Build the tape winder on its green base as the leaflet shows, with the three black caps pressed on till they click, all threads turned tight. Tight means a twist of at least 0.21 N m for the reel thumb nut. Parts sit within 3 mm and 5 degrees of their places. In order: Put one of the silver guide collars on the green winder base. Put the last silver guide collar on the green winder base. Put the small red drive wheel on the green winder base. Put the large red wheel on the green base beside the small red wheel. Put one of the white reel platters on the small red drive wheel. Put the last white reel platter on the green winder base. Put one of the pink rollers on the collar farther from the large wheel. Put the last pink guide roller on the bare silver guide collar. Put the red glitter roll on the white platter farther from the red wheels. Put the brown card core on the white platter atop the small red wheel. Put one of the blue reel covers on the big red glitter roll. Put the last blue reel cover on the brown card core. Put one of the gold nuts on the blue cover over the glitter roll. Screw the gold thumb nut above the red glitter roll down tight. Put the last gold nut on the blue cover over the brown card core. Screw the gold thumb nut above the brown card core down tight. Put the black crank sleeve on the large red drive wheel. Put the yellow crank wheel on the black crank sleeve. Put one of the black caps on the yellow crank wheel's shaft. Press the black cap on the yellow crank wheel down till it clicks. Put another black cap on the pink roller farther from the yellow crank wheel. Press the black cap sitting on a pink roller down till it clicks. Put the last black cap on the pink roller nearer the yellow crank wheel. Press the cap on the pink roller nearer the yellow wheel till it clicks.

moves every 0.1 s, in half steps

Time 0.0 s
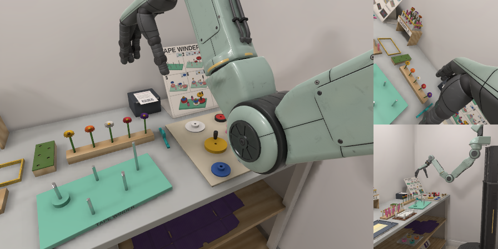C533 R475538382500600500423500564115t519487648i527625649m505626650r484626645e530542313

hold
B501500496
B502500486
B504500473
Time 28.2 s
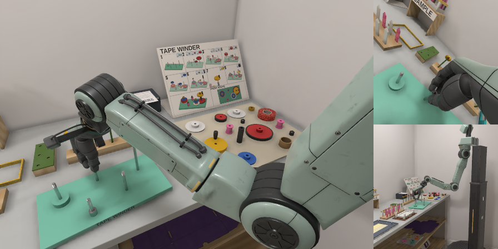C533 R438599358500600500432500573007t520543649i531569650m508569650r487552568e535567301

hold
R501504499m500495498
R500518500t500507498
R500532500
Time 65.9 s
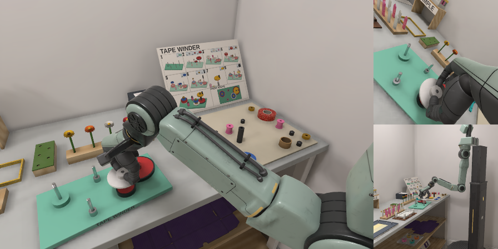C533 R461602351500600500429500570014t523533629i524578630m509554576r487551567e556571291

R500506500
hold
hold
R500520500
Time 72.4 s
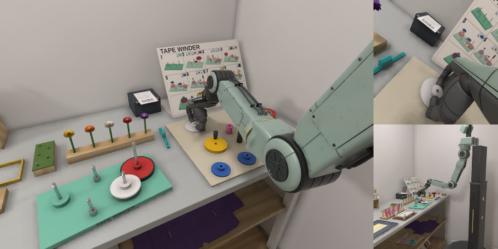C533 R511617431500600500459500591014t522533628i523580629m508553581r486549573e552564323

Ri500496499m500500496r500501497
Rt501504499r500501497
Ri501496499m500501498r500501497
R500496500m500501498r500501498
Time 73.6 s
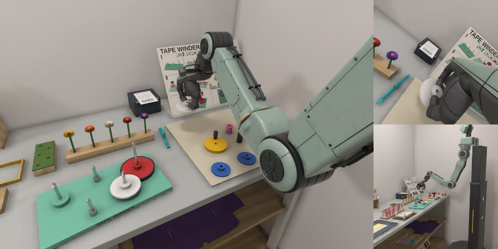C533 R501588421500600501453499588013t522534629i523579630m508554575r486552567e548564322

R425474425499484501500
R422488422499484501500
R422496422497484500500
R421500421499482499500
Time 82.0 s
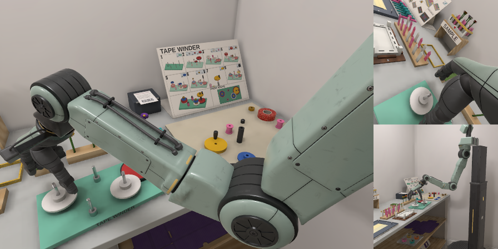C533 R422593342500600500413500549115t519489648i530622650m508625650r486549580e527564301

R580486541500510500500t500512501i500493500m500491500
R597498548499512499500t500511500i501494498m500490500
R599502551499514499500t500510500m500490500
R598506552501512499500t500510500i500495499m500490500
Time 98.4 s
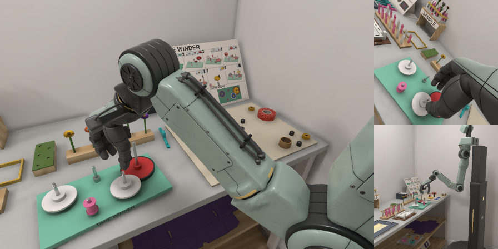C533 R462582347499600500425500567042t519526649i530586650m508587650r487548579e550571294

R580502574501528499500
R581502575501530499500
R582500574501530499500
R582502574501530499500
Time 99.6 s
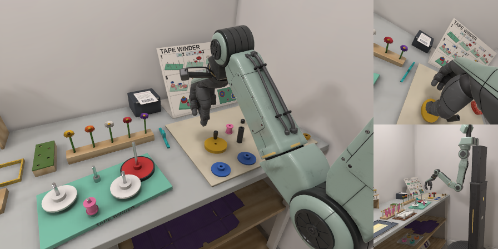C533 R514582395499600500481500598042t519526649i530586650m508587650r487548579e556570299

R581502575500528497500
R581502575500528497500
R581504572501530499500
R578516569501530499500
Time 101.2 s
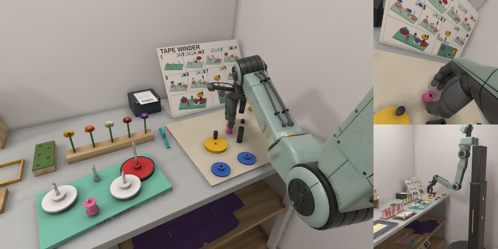C533 R542605421500600500515500599040t519527649i530585650m508585650r487548579e558569309

R499540501t500502500i500499500m500498500
R500536500t500506500i500496500m500495500
R500528500m500495500
R500516500t500505500i500496500m500495500
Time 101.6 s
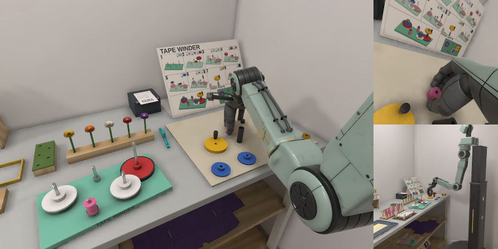C533 R542612421500600500515500599030t519532649i530582650m508580650r487548579e558569307

Rt500503500i500496500
Rt500503499i500499500
Rt500507499i500497500m500497499r500500498
Rt500502500m500497500r500500501
Rt500502500i500496500m500495500r500500501
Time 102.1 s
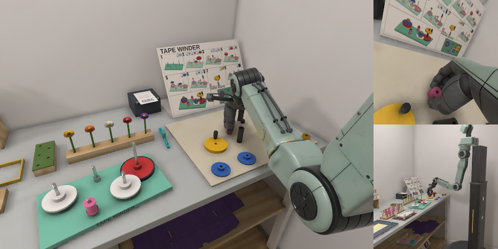C533 R542612421500600500515500599020t520538648i530578650m508576649r487548579e558569307

Rt500502500i500496500m500496500
Rt500503500i500496500m500495500
Rt500503500i500495500m500495500
Rt500498500i500495500m501500500
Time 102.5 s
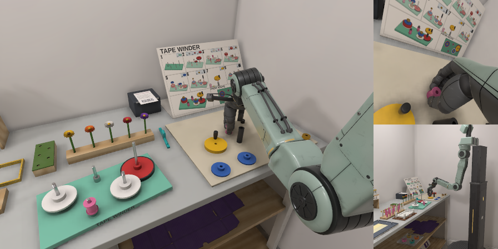C533 R542612421500600500515500599014t520539649i530573650m508572650r487548580e558569307

Ri500495500
Rt500504499i500500499m500497499
Rt501511498i500499499m499495498r500500497
Rt501510498i500500499r500500496
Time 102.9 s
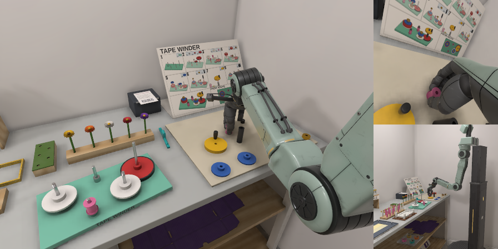C533 R542612421500600500515500599014t520538649i531571650m508571650r487548580e558569307

Rt501509498i499497499m500496498
Rt500508498i499496499m500495498r500500497
Rr500500497
Rr500500497
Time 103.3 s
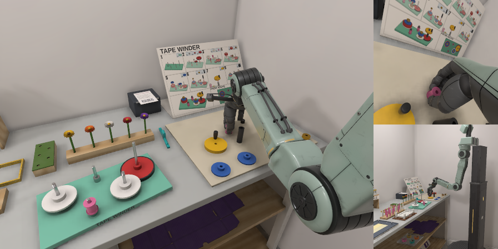C533 R542612421500600500515500599012t520540648i531571650m508571650r487549574e558569307

R500496500t500509497r500501497
R500474500i499496498r500501497
R499446499r500501497
R492420497500498500500i499495499m500494498r500501497
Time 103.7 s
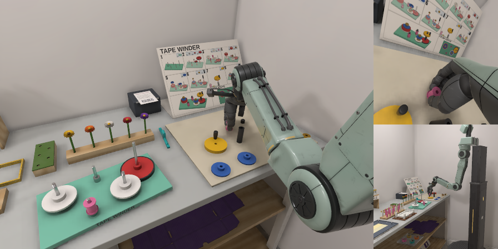C533 R542606421500600500515500599012t520540648i530571649m508571650r487550570e558569308

R481404493500496500500t501510497
R464402487500492500500t501511497i499494499r500501498
R446410479500486500500r500501499
R428432471499482499500m500494497
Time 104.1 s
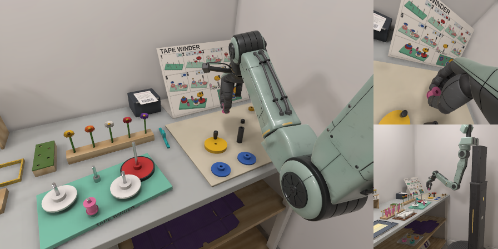C533 R535586418500600501509499600012t520540648i530571650m508571650r487551568e555568313

R411452464497478500500i499495498
R403474461499476501500
R399490459499474501500
R398498455499474501500
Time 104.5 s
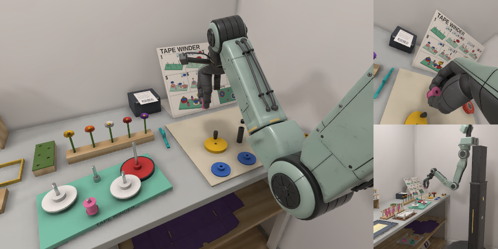C533 R514579410500600501492499600012t520540648i530571650m508570650r487551568e551567313

R401500452500474500500
R402502451500474500500
R404502449499474501500
R405500445499474501500
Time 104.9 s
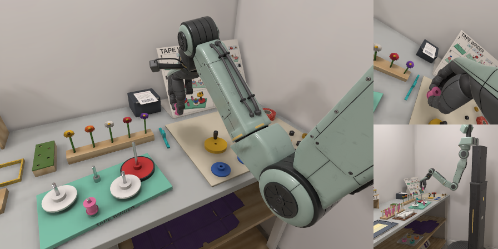C533 R495579400501600501475499597012t520540648i530571650m509570650r487551568e546567310

R407500441499474501500
R408500440499474501500
R410500438499476501500
R411500437499476501500
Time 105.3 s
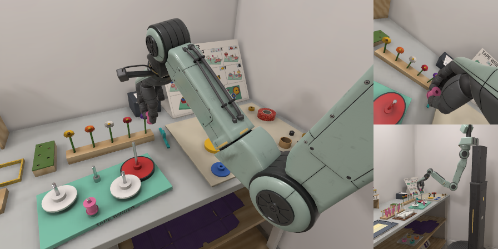C533 R472579386501600501455500589012t520540648i530571650m509570650r487551568e541567308

R413500436500474503500
R414500434500474503500
R416500430499474501500
R417506429499474501500
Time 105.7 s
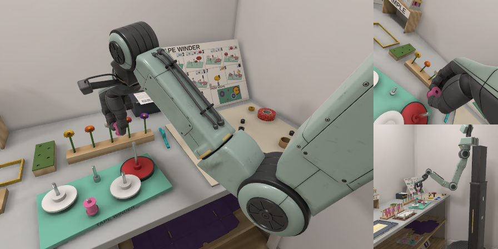C533 R453579371501600501438500579012t520540648i530571650m509570650r487551568e535566306

R421516433499476501500
R436540447499482501500
R455560462499486501500
R477562480
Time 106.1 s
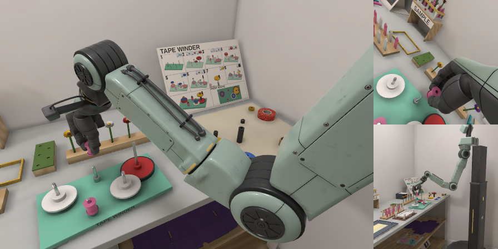C533 R439587359501600500427501569012t520540648i530571650m509570650r487551568e532566304

R492548494500498503500
R500526500
R503508500
hold
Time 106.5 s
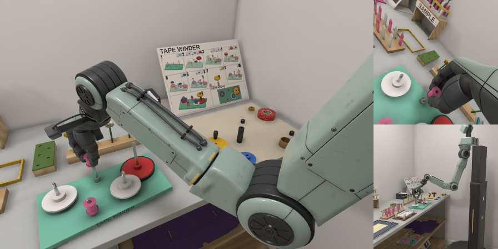C533 R438594358500600500427500568012t520540648i530571650m509570650r487551568e534566302

hold
hold
R500504500
R499508501
R500508500
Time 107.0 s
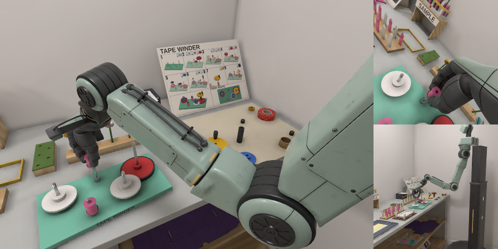C533 R438595358500600500427500568012t520540648i530571650m509570650r487551568e534566302

R500508500t500511497
R500510500
R501510501
R501510501
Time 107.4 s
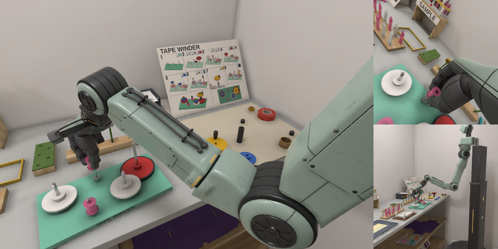C533 R438596358500600500427500568012t520540648i530571650m509570650r487551568e535567302

R500510500
R501510499
hold
hold
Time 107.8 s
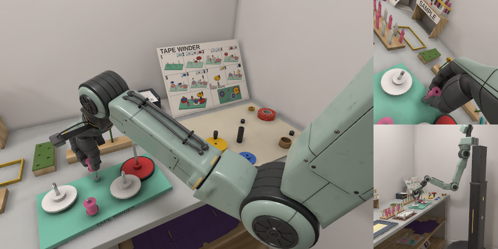C533 R438598358500600500427500568012t520540648i530571650m509571649r487551568e535567302

hold
R500518500
R500536500t500508498i499496499m499495498
R500540500t500503499i500499499m500498499
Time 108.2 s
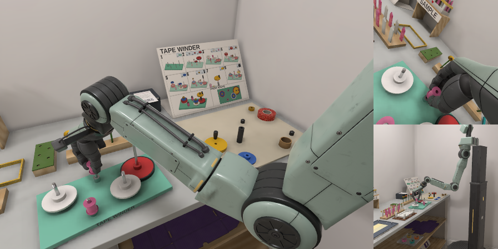C533 R438601358500600500427500568012t520540648i530571650m509571650r487551568e536567301

R500534500t500499500i500501500m500501500
R501520499
Rt500499500i500501500m500501500
Ri500501500m500501500
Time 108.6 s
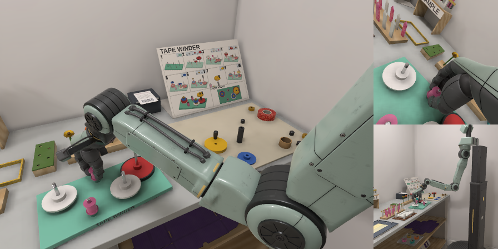C533 R438607358500600500427500568015t519539648i531573650m508573650r487551568e537567301

Rt500497500i500503500m500503500
Rt500493500i500508500m500508500r500499503
Rt500491500i500510500m500512500r500498507
Rt500494500i500507500m500508500r500497508
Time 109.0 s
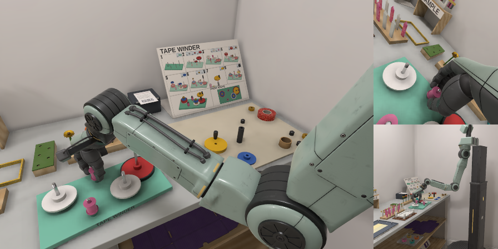C533 R438607358500600500427500568029t519532648i531581650m508581650r487550571e537567301

Rm500503500r500499507
Rm500499500r500500505
Rr500500503
hold
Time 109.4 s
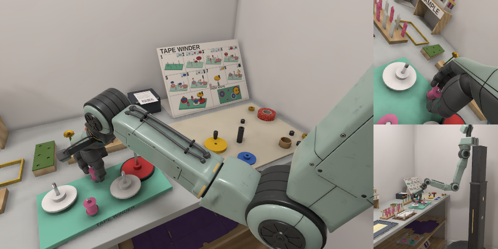C533 R438607358500600500427500568035t519530648i531583650m508584650r487549578e537567301

hold
R500474500
R501446501
R508420506
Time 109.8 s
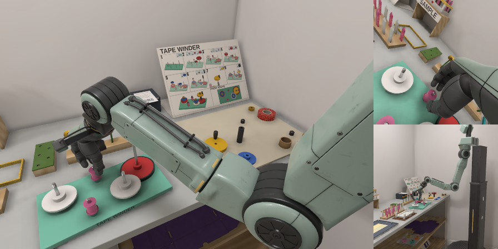C533 R438601358500600500427499568035t519529648i531583650m508583650r487548579e536567301

R520410514500502500500t500497500i500502500m500502500
R549432531499506499500t500494500i500505500m500506500
R577462547499508499500t500491500i500508500m500509500
R590486556499510499500t500490500i500510500m500510500
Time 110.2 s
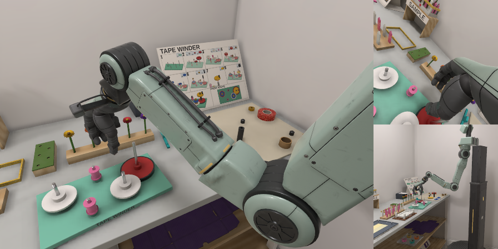C533 R451586366499600500430499571049t519522648i531590650m508591650r487548579e538567303

R592496557500512500500t500489500i500511500m500511500
R592500557501512499500t500489500i500511500m500511500
R592500557501510499500t501489500i500511500m500511500
R592500557500510497500t501489500i500510500m500510500
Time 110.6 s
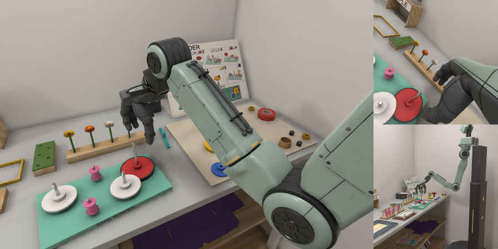C533 R471586379499600500436499577077t519508648i531605650m508605650r487548579e546569303

R595502558500512497500
R593500556500512500500
R592500557500510500500t500499500
R592500557500510497500
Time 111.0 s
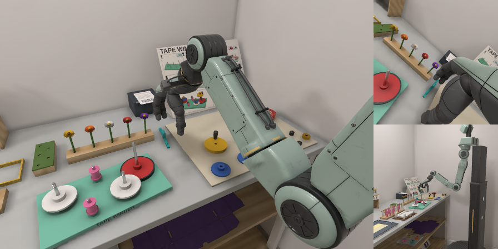C533 R491586391499600500442500582087t520503648i531609650m508609650r487548579e551569304

R592500557500512497500
R590500556501512499500
R592500557501510499500
R592500557501510499500
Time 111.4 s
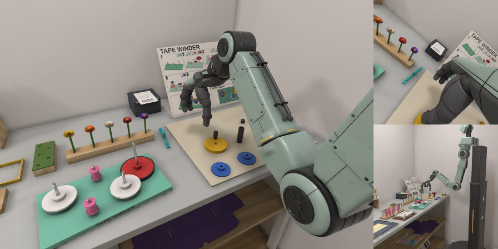C533 R512586404499600500449500586087t520503648i531609650m508609650r487548579e555569307

R592500557501512499500
R592500557500512497500
R590500556499512499500
R592500557500512500500
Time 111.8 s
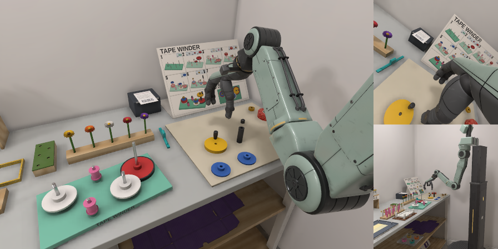C533 R532586416499600499457500590087t520503648i531609650m508609650r487548579e558568314

R592498557501510499500
R593498556501510499500
R590500556501512499500
R592500557501512499500
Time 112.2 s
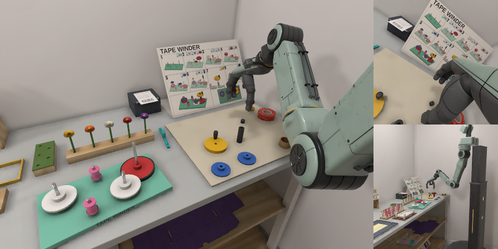C533 R550586427499600500464500593087t520503648i531609650m508609650r487548579e563565323

R592500557501510499500
R592498557501510499500
R593500556501512499500
R590504556501512499500
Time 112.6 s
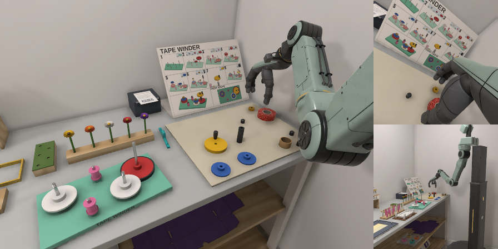C533 R573586442499600500472500596087t520503648i531609650m508609650r487548579e570560334

R586514554501510499500
R571538544501508499500
R552560531501506499500
R526560517501504499500
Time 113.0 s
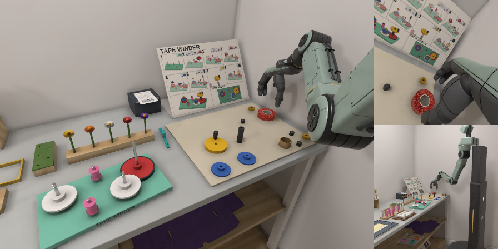C533 R586594450499600500477500597087t520503648i531609650m508609650r487548579e577555341

R507546505
R497526500
hold
hold
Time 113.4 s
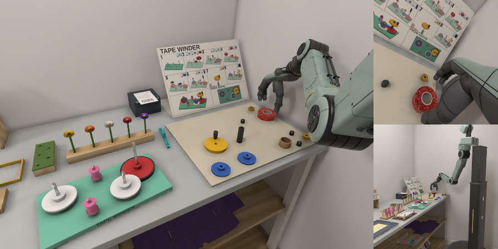C533 R587600451500600500478500597087t520503648i531609650m508609650r487548579e577555340

hold
R499516499t500502500i500498500m500498500
R499532499
R499542499499502499500i500499500
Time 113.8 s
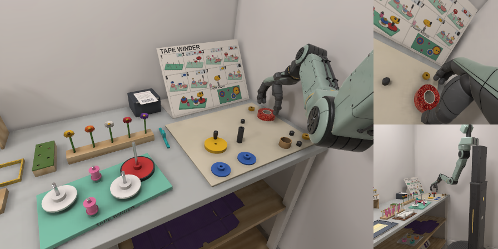C533 R587604450500600500478500597085t520504648i531608650m508608650r487548579e577556339

R499542501t500503500i500498500m500499500
R500538500500500500500t500502500i500499500
R500528500t500504500i500498500m500498500r500500499
R500514500t500502500r500500501
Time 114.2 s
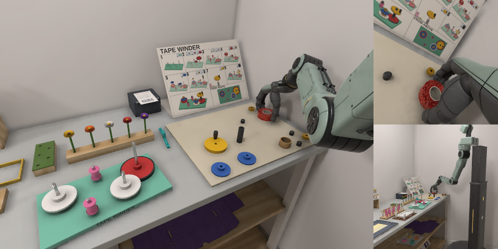C533 R587612451500600500478500598081t520507648i531606650m508607650r487548579e576556339

Rt500502500m500499500r500500501
Rt500503500i500498500m500499500r500500499
Rt499502500m500499500r499500500
Rt499505500i500495500m500495500r500500501
Rt500505500i500495500m500495500r500500501
Ri500495500m500495500
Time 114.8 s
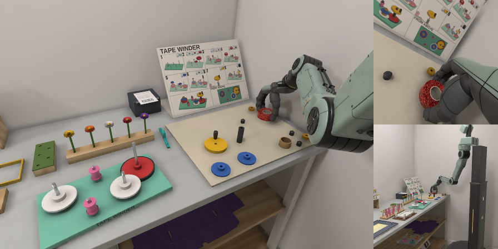C533 R587612451500600500478500598070t519513648i531601650m508602650r486548580e576556339

Rt500501500i500499500m500499500
Rt500502500r500500498
Rr500500497
Rt500503500i500499500m500499500r500500497
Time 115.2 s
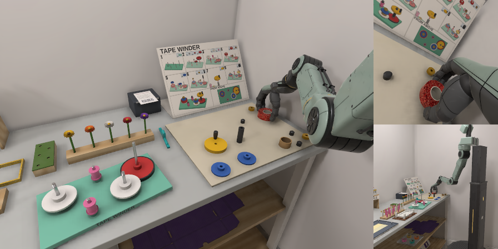C533 R587612451500600500478500598068t519513648i531600650m508601650r486548578e576556339

Rr500501498
Ri500498500m500498500r500501498
hold
R500496500
R500476500t500503500
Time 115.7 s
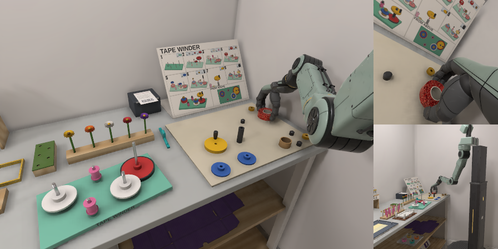C533 R587611450500600500478500598067t519514648i531599650m508600650r486549575e576556339

R499450499
R492422494
R485406489500498500500
R473402482500496500500
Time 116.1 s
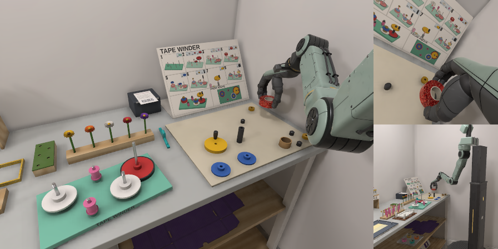C533 R585594449500600501477499597066t519515649i531599650m508600650r486549575e576556339

R459408472499494501500
R443424463497492500500
R429438454497490500500
R419458446499488501500
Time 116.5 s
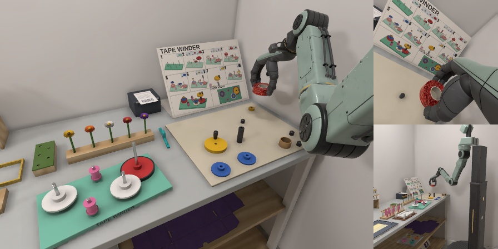C533 R572578440500600501471499596066t519515649i531599650m508600650r486549575e572558337

R414474443499488501500
R410488441499488501500
R410496441499488501500i500498500m500498500
R410500441497488500500
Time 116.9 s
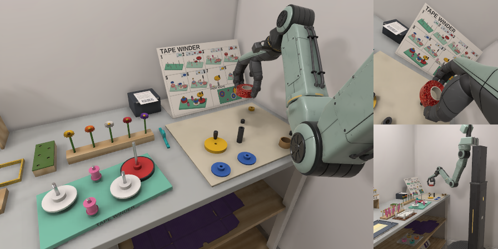C533 R552575427500600501463499593065t519515649i531599650m508600650r486549575e565563328

R410502441497488500500
R408502440499488501500t500503500
R410502441499488501500
R410500441499488501500
